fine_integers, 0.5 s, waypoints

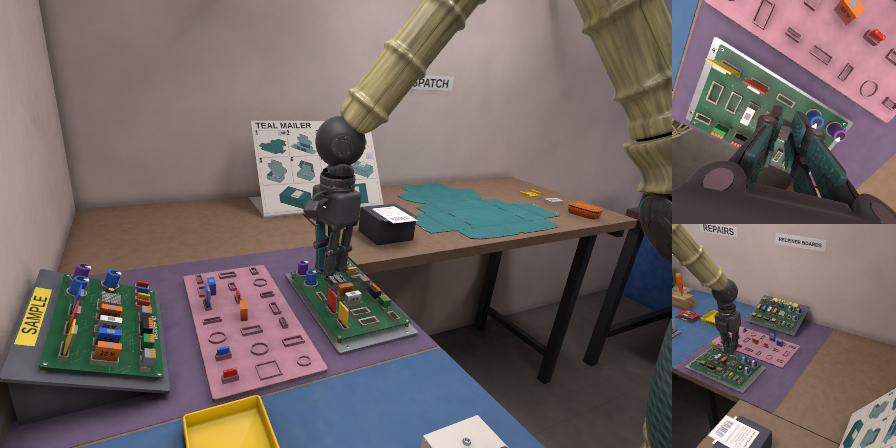R 631 -348 87, 1 0 -100, 63 -78 1, 14. Base. Camera 650 370 448, -3 -93 -37, -100 1 6
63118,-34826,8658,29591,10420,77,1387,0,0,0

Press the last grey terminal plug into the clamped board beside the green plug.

57571,-31507,8489,25123,18786,30,5,1,0,0
